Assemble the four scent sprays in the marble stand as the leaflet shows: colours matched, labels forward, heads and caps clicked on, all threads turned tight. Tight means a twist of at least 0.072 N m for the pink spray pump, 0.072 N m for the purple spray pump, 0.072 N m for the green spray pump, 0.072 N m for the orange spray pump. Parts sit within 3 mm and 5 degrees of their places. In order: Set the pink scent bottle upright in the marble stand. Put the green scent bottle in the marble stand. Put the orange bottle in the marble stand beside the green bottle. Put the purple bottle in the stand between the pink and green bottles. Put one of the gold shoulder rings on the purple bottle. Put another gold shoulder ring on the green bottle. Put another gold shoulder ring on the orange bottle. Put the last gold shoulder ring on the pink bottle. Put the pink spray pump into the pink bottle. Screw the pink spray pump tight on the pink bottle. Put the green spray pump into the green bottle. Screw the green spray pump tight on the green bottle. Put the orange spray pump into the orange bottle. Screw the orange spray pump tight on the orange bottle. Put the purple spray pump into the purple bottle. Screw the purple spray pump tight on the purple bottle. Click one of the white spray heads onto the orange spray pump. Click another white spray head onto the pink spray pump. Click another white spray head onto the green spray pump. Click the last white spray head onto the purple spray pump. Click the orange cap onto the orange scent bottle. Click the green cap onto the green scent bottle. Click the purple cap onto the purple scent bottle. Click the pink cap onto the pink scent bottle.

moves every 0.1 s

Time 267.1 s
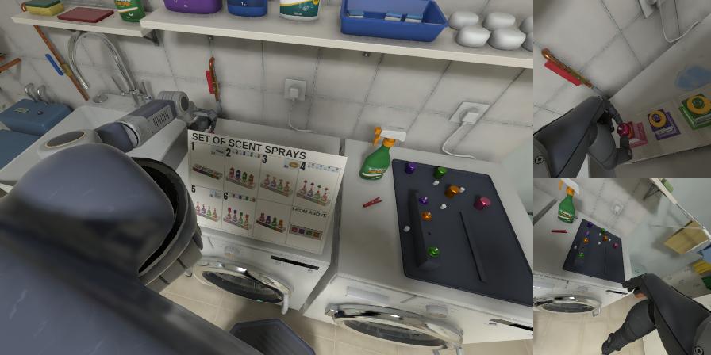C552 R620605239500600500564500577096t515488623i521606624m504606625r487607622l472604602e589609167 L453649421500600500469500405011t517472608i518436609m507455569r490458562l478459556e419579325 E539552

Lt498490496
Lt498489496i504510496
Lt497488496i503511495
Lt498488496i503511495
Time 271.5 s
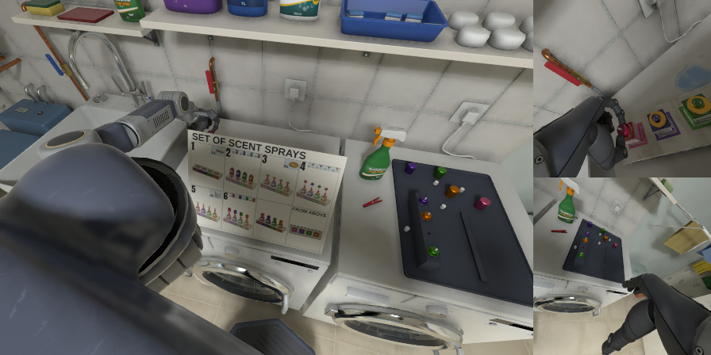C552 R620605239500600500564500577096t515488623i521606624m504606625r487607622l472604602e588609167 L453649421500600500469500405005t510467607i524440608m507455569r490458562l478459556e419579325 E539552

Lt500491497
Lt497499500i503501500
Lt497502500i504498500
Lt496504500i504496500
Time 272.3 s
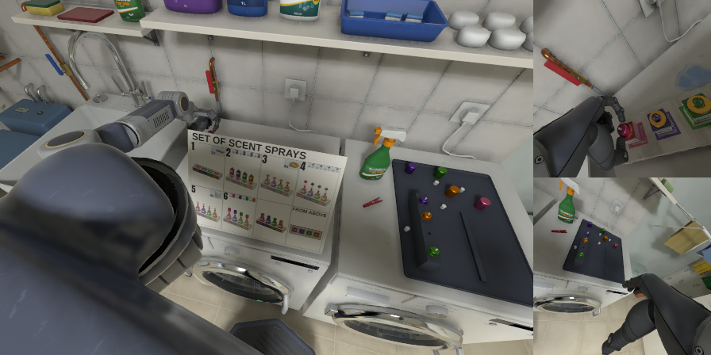C552 R620605239500600500564500577096t515488623i521606624m504606625r487607622l472604602e589609167 L453649421500600500469500405012t512472607i523434609m507455569r490458562l478459556e419579325 E539552

Lt508500500i492500500
Lt505496499i497505499
Lt502492498i500510497
Lt501491497i501510497
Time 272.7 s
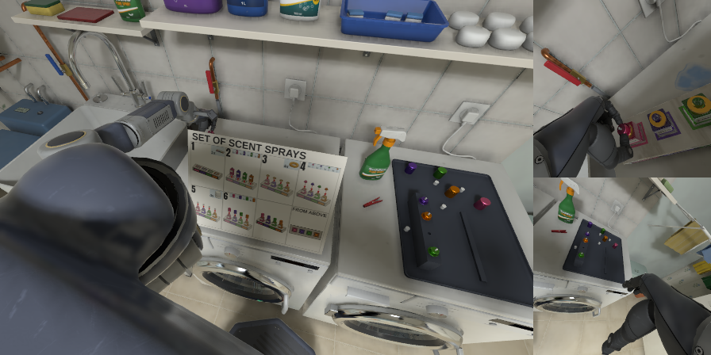C552 R620605239500600500564500577096t515488623i521606624m504606625r487607622l472604602e589609166 L453649421500600500469500405009t518470606i518437608m507455569r490458562l478459556e419579325 E539552

Lt499492498i502509497
Lt498492498
Lt497492497i503509496
Lt497492497i503510496
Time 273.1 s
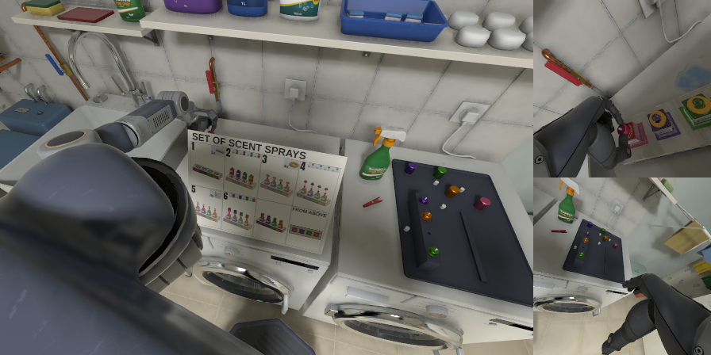C552 R620605239500600500564500577096t515488623i521606624m504606625r487607622l472604602e588609167 L453649421500600500469500405008t515469607i520437609m507455569r490458562l478459556e419579325 E539552

Lt497491497i503510496
Lt498491497i503510496
L500500499t498491497
Lt499491497
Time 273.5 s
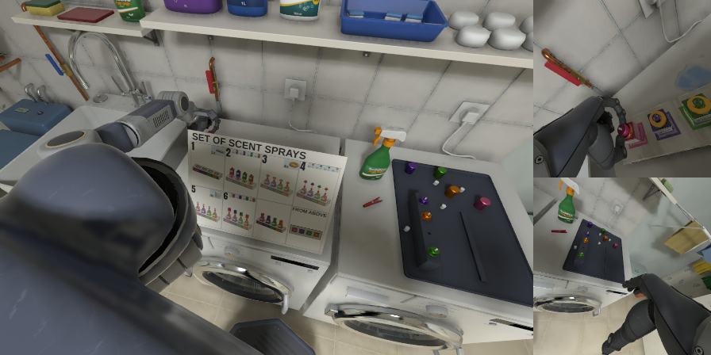C552 R620605239500600500564500577096t515488623i521606624m504606625r487607622l472604602e589609167 L453649421500600500469500405004t509466607i526441608m507455569r490458562l478459556e419579325 E539552

Li499508497
Lt497501500i503499500
Lt496504500i504497500
Lt498505500i503495500
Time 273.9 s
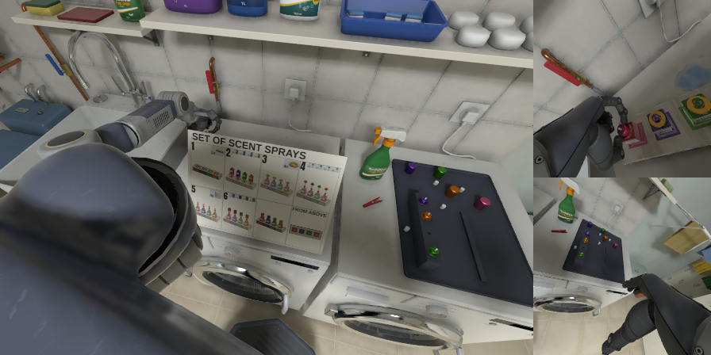C552 R620605239500600500564500577096t515488623i521606624m504606625r487607622l472604602e589609167 L453649421500600500469500405005t505468606i529440608m507455569r490458562l478459556e419579325 E539552

Lt503504500i499494500
Lt508504500i493494501
Lt511503500i489495501
Lt510502500i491499500
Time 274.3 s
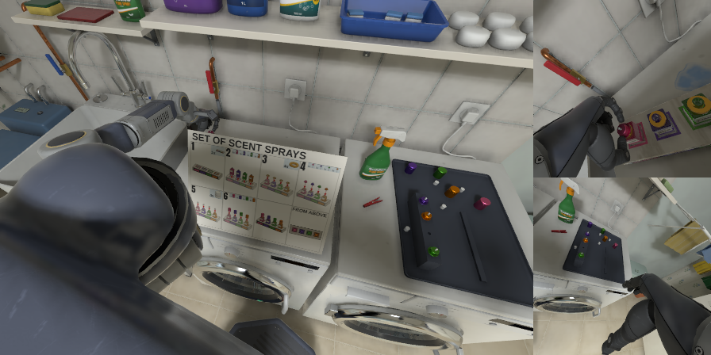C552 R620605239500600500564500577096t515488623i521606624m504606625r487607622l472604602e589609166 L453649421500600500469500405013t514472606i521433609m507455569r490458562l478459556e420579325 E539552

Lt506498500i495503499
Lt502494499i499508498
Lt501491497i501511497
Lt499492497
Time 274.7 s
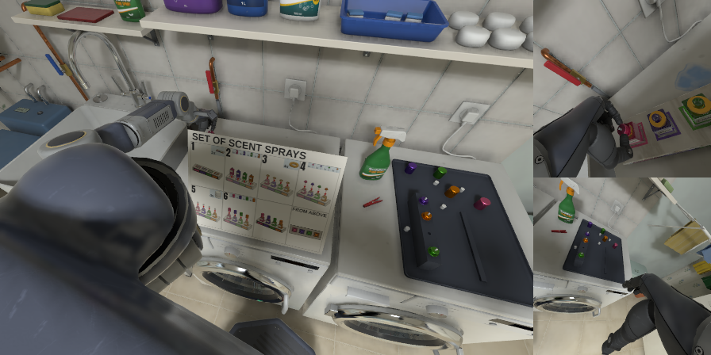C552 R620605239500600500564500577096t515488623i521606624m504606625r487607622l472604602e589609166 L453649421500600500469500405009t518470607i518437608m507455569r490458562l478459556e420579325 E539552

Lt499492498i502509497
Lt498492497
Lt497492497i503509496
Lt497491497i503510496
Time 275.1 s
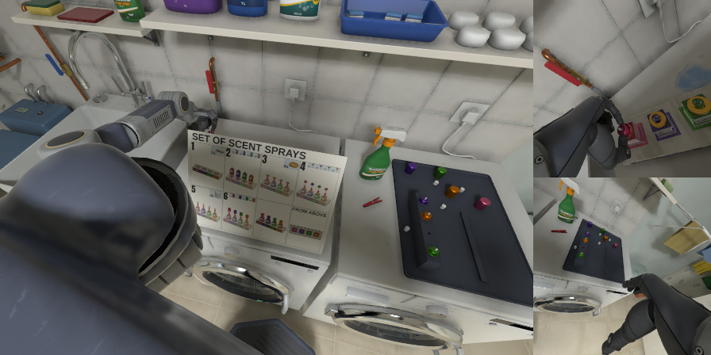C552 R620605239500600500564500577096t515488623i521606624m504606625r487607622l472604602e588609167 L453649421500600500469500405008t514469607i520437609m507455569r490458562l478459556e419579325 E539552

Lt497490497i503510496
Lt498490497i502510496
Lt499491497i502509497
Lt500491497
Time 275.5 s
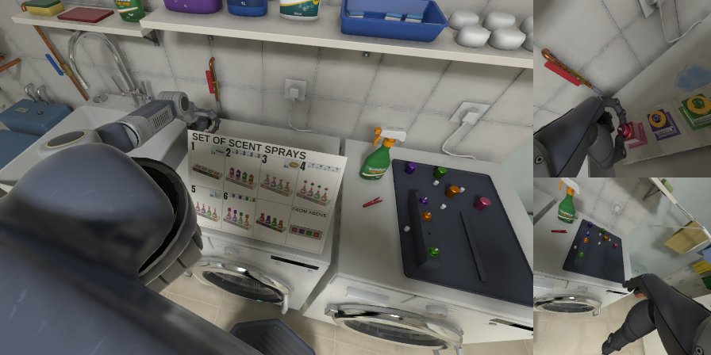C552 R620605239500600500564500577096t515488623i521606624m504606625r487607622l472604602e588609167 L453649421500600500469500405003t509466607i527441608m507455569r490458562l478459556e419579325 E539552

Lt498500500i503500500
Lt496503500i503497500
Lt496505500i503496500
Lt500504500i500495500
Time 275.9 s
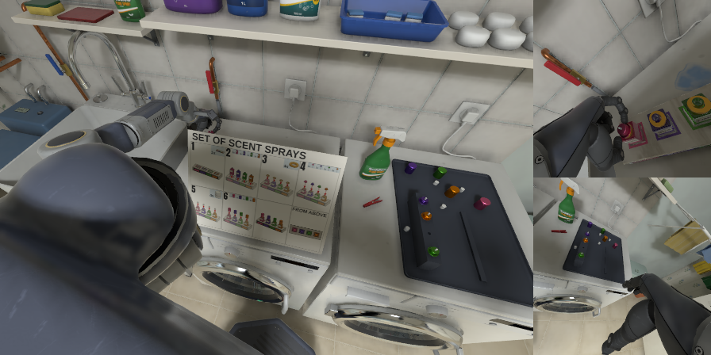C552 R620605239500600500564500577096t515488623i521606624m504606625r487607622l472604602e589609167 L453649421500600500469500405007t504469607i530439608m507455569r490458562l478459556e420579325 E539552

Lt506504500i495494500
Lt511503500i490494500
Lt512503500i490496501
Lt508500500i493501500
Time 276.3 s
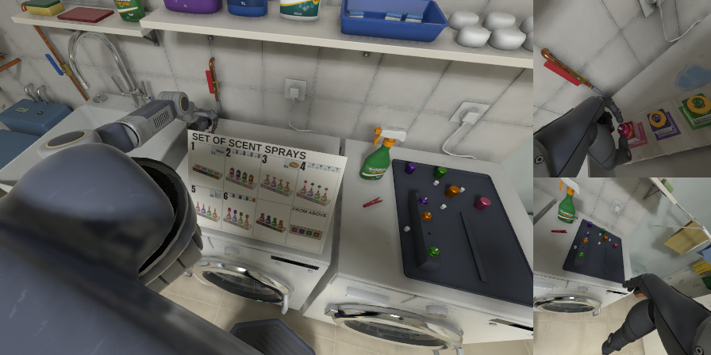C552 R620605239500600500564500577096t515488623i521606624m504606625r487607622l472604602e589609166 L453649421500600500469500405014t517472607i519433608m507455569r490458562l478459556e420579325 E539552

Lt504496499i498506499
Lt501491498i500510498
Lt498491497i501510497
Lt498493498
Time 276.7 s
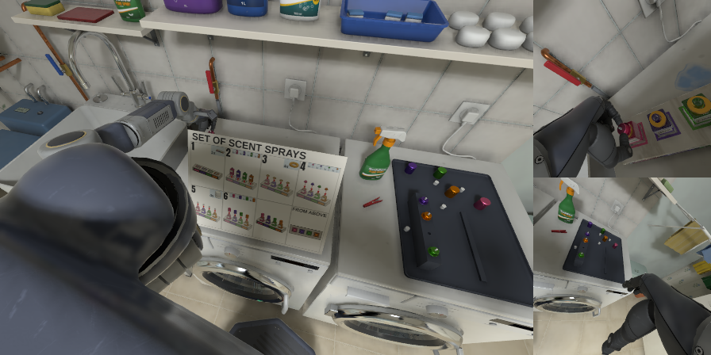C552 R620605239500600500564500577096t515488623i521606624m504606625r487607622l472604602e589609167 L453649421500600500469500405007t517468606i518438608m507455569r490458562l478459556e420579325 E539552

Lt498493498i502507497
Lt498493497i503507497
Lt498493497i504508497
Lt497492497
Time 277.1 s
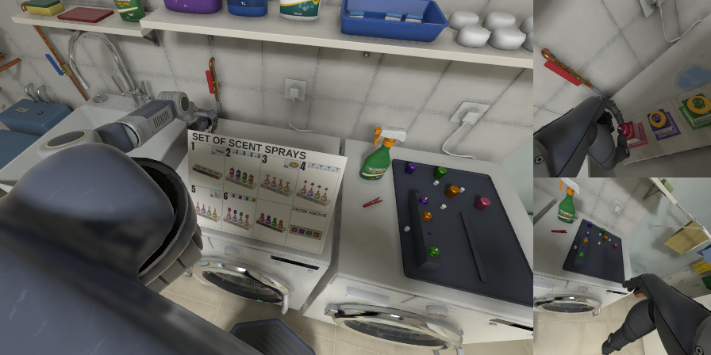C552 R620605239500600500564500577096t515488623i521606624m504606625r487607622l472604602e589609167 L453649421500600500469500405006t513468606i522439608m507455569r490458562l478459556e420579325 E539552

Li503509497
Lt499491497
Lt500491497i501508497
Lt497499500i502501500
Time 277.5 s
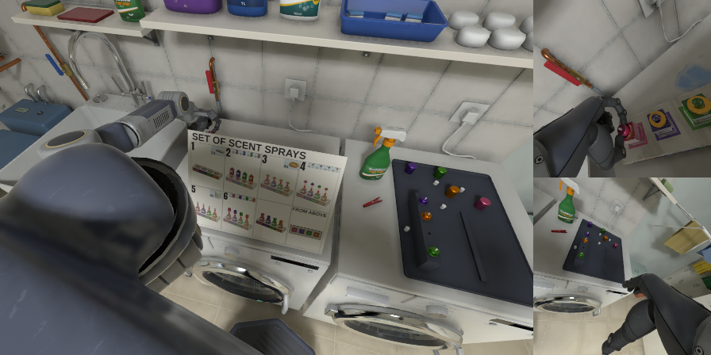C552 R620605239500600500564500577096t515488623i521606624m504606625r487607622l472604602e589609167 L453649421500600500469500405003t509466606i527442608m507455569r490458562l478459556e420579325 E539552

Lt496502500i503498500
Lt496504500i504496500
Lt499504500i502496500
L500500499t504503500i497495500
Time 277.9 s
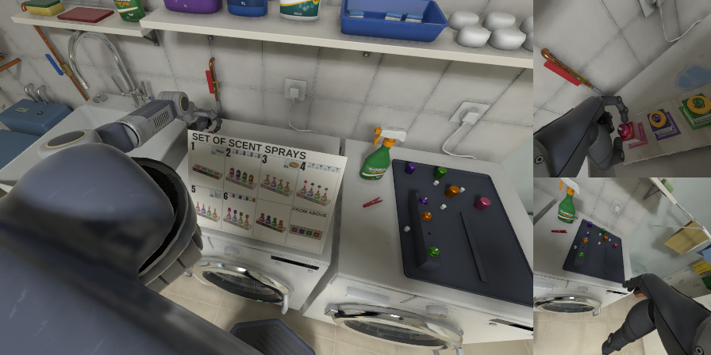C552 R620605239500600500564500577096t515488623i521606624m504606625r487607622l472604602e589609166 L453649421500600500469500405008t505470606i530438608m507455569r490458562l478459556e420579325 E539552

Lt509503500i491495500
Lt512503500i489496500
Lt509501500i491499500
Lt505497499i496504499
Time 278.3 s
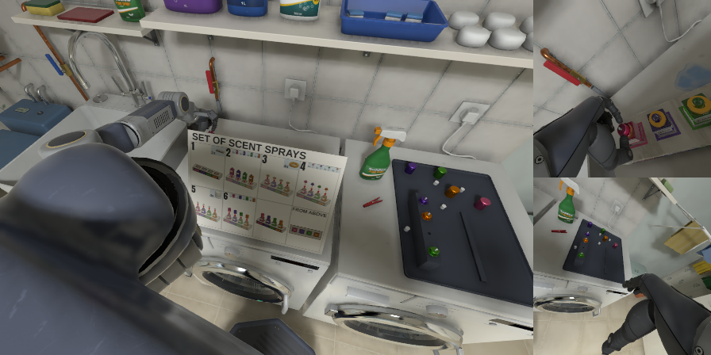C552 R620605239500600500564500577096t515488623i521606624m504606625r487607622l472604602e589609166 L453649421500600500469500405013t518472606i518434608m507455569r490458562l478459556e420579325 E539552

Lt501493498i499509498
Lt501491498i501511498
Lt499492498i502509497
Lt498492498
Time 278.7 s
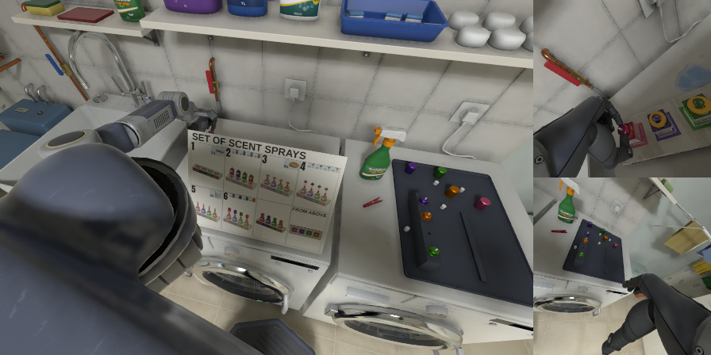C552 R620605239500600500564500577096t515488623i521606624m504606625r487607622l472604602e589609167 L453649421500600500469500405009t518470607i518437609m507455569r490458562l478459556e420579325 E539552

Li503508496
Lt497491497i503509496
Lt497492497i503508497
Lt497491497i502508497
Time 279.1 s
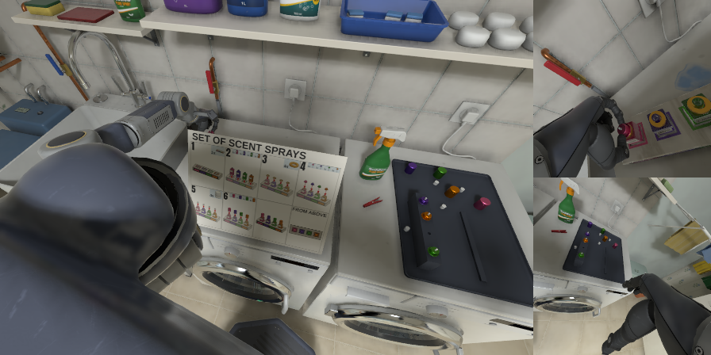C552 R620605239500600500564500577096t515488623i521606624m504606625r487607622l472604602e589609167 L453649421500600500469500405006t512468607i523439608m507455569r490458562l478459556e420579325 E539552

Li502508497
Lt500491497i501508497
Lt501491497i500508497
Lt497501500i502500500
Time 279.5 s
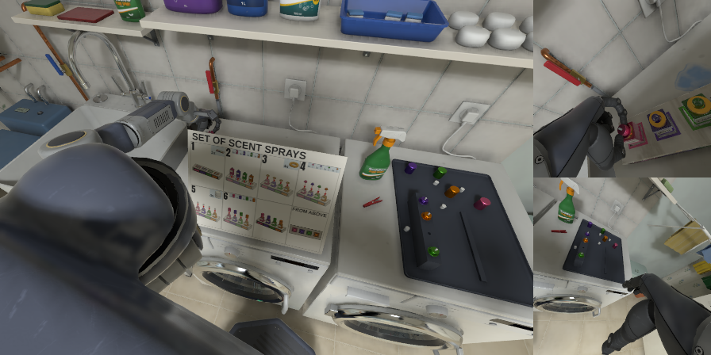C552 R620605239500600500564500577096t515488623i521606624m504606625r487607622l472604602e589609167 L453649421500600500469500405002t508465607i527442608m507455569r490458562l478459556e420579325 E539552

Lt496504500i504496500
hold
Lt501504500i499495500
Lt507503500i493495500
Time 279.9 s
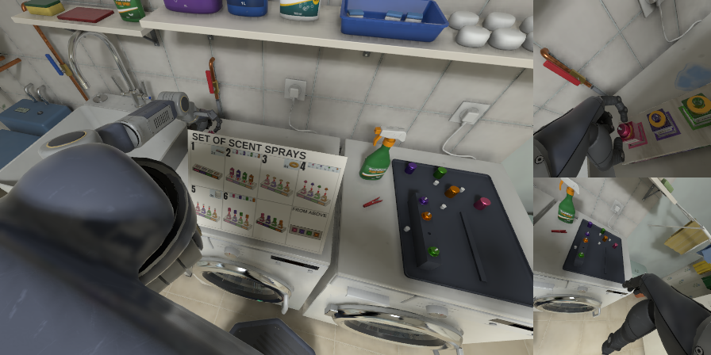C552 R620605239500600500564500577096t515488623i521606624m504606625r487607622l472604602e589609166 L453649421500600500469500405009t506470607i529437608m507455569r490458562l478459556e420579325 E539552

Lt512503500i490495500
Lt511503500i490497500
Lt507499500i494502500
Lt503495499i498507499
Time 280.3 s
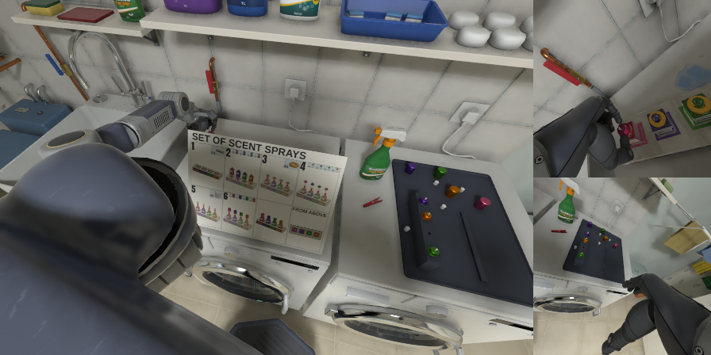C552 R620605239500600500564500577096t515488623i521606624m504606625r487607622l472604602e589609166 L453649421500600500469500405012t518472607i518434608m507455569r490458562l478459556e420579325 E539552

Lt501491498i501511498
Lt499491497i502509497
Lt498492498i502509497
Lt498492497
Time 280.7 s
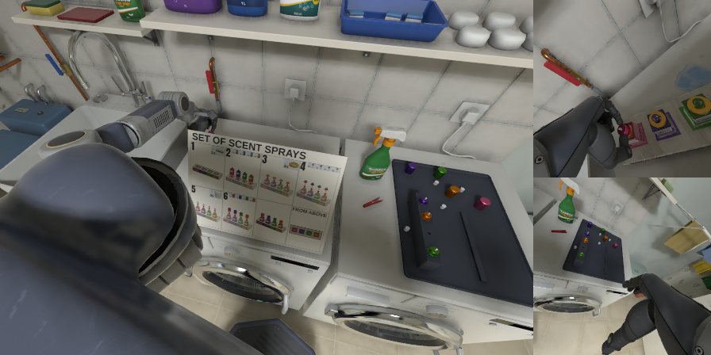C552 R620605239500600500564500577096t515488623i521606624m504606625r487607622l472604602e588609167 L453649421500600500469500405008t516469607i519437609m507455569r490458562l478459556e420579325 E539552

Lt498492497i503509496
Lt498491497
Lt498491497i503510496
Lt498491498i502508497
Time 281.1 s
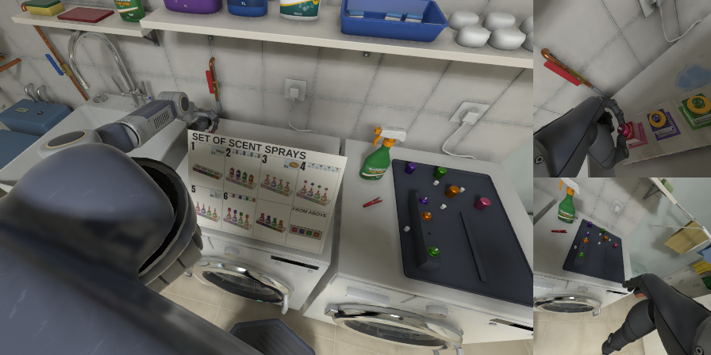C552 R620605239500600500564500577096t515488623i521606624m504606625r487607622l472604602e589609167 L453649421500600500469500405005t512468607i523440608m507455569r490458562l478459556e420579325 E539552

Lt498491497i501509497
Lt499491497i500508497
Lt498500500i503501500
Lt497503500i504498500
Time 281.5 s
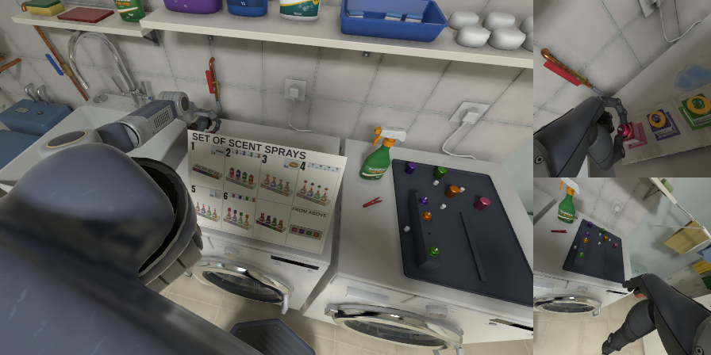C552 R620605239500600500564500577096t515488623i521606624m504606625r487607622l472604602e588609167 L453649421500600500469500405003t507466607i528442608m507455569r490458562l478459556e420579325 E539552

Lt497504500i504496500
Lt499504500i501495500
Lt505503500i496494500
Lt510503500i491494500
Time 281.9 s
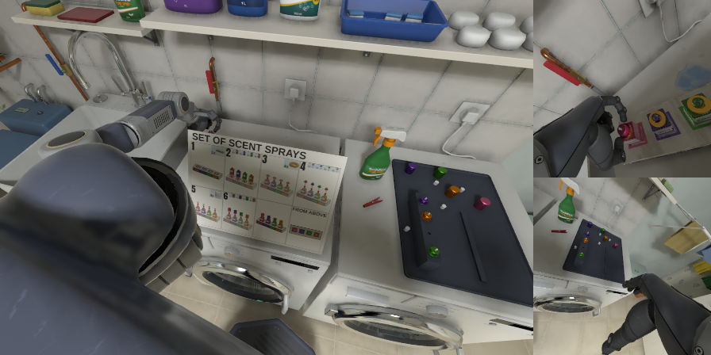C552 R620605239500600500564500577096t515488623i521606624m504606625r487607622l472604602e589609167 L453649421500600500469500405010t508470607i527435608m507455569r490458562l478459556e420579325 E539552

Lt512503500i489496500
Lt508501500i492500500
Lt504497499i497505499
Lt501492498i500510498
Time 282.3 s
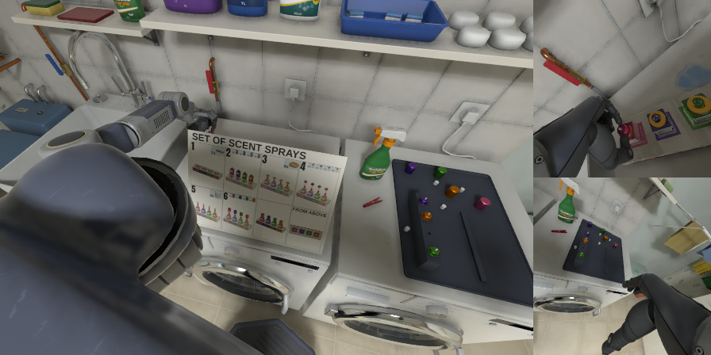C552 R620605239500600500564500577096t515488623i521606624m504606625r487607622l472604602e589609166 L453649421500600500469500405010t518471606i518436608m507455569r490458562l478459556e420580325 E539552

Lt501490497i501510497
Lt498493498i501508498
Lt498493498i502507498
Lt497493497i503507497
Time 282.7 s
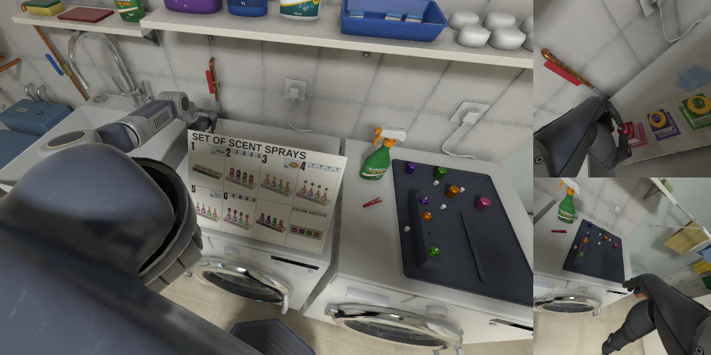C552 R620605239500600500564500577096t515488623i521606624m504606625r487607622l472604602e589609167 L453649421500600500469500405007t516468607i519439608m507455569r490458562l478459556e420579325 E539552

Lt497493497i503507497
Lt497492497i503508497
Li503508497
Lt499491498i502508497
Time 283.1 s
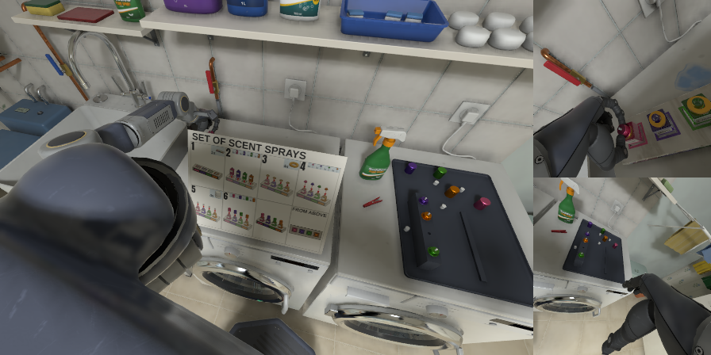C552 R620605239500600500564500577096t515488623i521606624m504606625r487607622l472604602e589609167 L453649421500600500469500405005t511467607i525440608m507455569r490458562l478459556e420579325 E539552

Li501508497
Lt500491497i499508497
Lt497501500i503499500
Lt495503500i503496500
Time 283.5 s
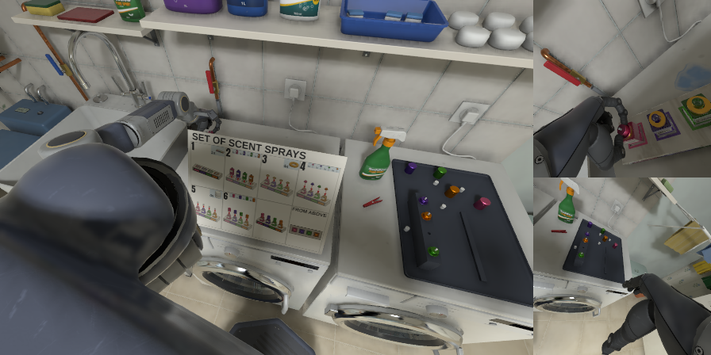C552 R620605239500600500564500577096t515488623i521606624m504606625r487607622l472604602e589609167 L453649421500600500469500405003t507466607i528441608m507455569r490458562l478459556e420579325 E539552

L499500499t497504500i503495500
Lt502504500i499495500
Lt508504500i493495500
Lt512504500i489496500
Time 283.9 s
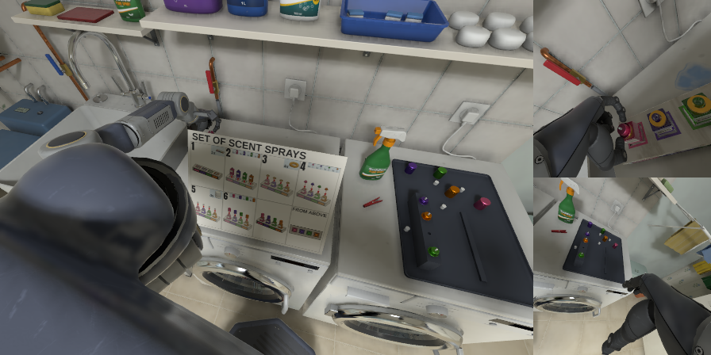C552 R620605239500600500564500577096t515488623i521606624m504606625r487607622l472604602e589609166 L453649421500600500469500405011t510471607i525435608m507455569r490458562l478459556e420580325 E539552

Lt510502500i490498500
Lt506498499i495503499
Lt502494498i499508498
Lt501490497i501511497
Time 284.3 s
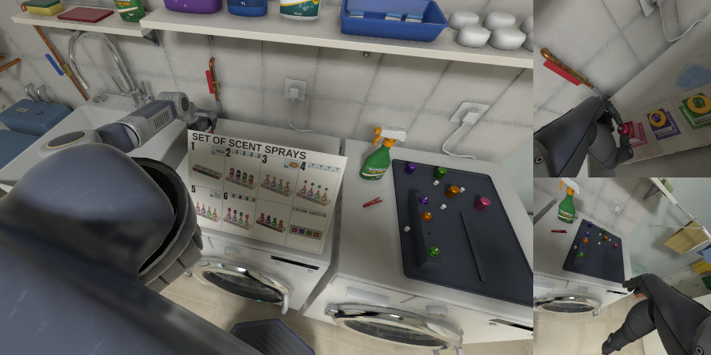C552 R620605239500600500564500577096t515488623i521606624m504606625r487607622l472604602e589609166 L453649421500600500469500405008t518470606i518438607m507455569r490458562l478459556e420580325 E539552

Lt498492498
hold
Lt498493498i503507498
Lt498493497
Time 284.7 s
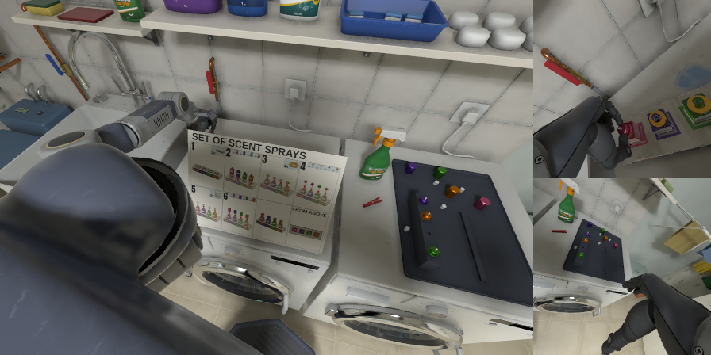C552 R620605239500600500564500577096t515488623i521606624m504606625r487607622l472604602e589609167 L453649421500600500469500405006t516468606i520439608m507455569r490458562l478459556e420580325 E539552

Lt497492497i504508497
Lt497492497
Lt497491497i502509496
Lt498491498
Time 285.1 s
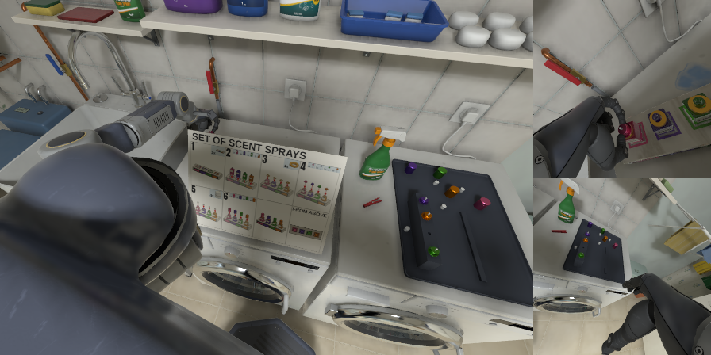C552 R620605239500600500564500577096t515488623i521606624m504606625r487607622l472604602e589609167 L453649421500600500469500405005t512467607i525440608m507455569r490458562l478459556e420579325 E539552

Lt498491498i500508497
Lt496499500i503500500
Lt494502500i504498500
Lt495503499i504496500
